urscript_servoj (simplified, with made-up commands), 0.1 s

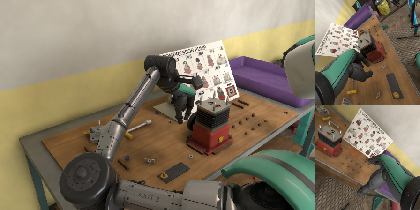R joints 130 90 -80 117 98 -89 19, 416 -345 286, 1 1 -100, 98 19 1, 96, tips 15 -12 123, 21 106 124, 4 106 125, -13 107 122, -28 104 102. L joints 90 46 -60 107 95 -78 -9, 486 82 175, 1 1 -100, -38 93 0, 6, tips 15 -32 124, 15 -63 126, 7 -43 74, -10 -40 66, -22 -39 59. Torso joints 196. Base. Camera -82 492 578, 78 -43 -46, -48 -87 1
right: servoj([2.2708, 1.5687, -1.3936, 2.0344, 1.7086, -1.5616, 0.3237])
right: rq_move(0)
right: set_thumb([0.015, -0.012, 0.123])
right: set_index([0.021, 0.106, 0.124])
right: set_middle([0.004, 0.106, 0.125])
right: set_ring([-0.013, 0.107, 0.122])
right: set_little([-0.028, 0.104, 0.102])
left: servoj([1.5768, 0.8038, -1.0398, 1.8594, 1.6540, -1.3629, -0.1557])
left: rq_move(238)
left: set_thumb([0.015, -0.032, 0.124])
left: set_index([0.015, -0.063, 0.126])
left: set_middle([0.007, -0.043, 0.074])
left: set_ring([-0.010, -0.040, 0.066])
left: set_little([-0.022, -0.039, 0.059])
set_torso([0.196])
set_base([0.000, 0.000, 0.0000])

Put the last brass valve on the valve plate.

right: set_middle([0.004, 0.107, 0.125])
left: servoj([1.4711, 0.9785, -1.0165, 1.9888, 1.6500, -1.3025, -0.1657])
left: set_ring([-0.010, -0.040, 0.065])
left: set_little([-0.021, -0.039, 0.058])
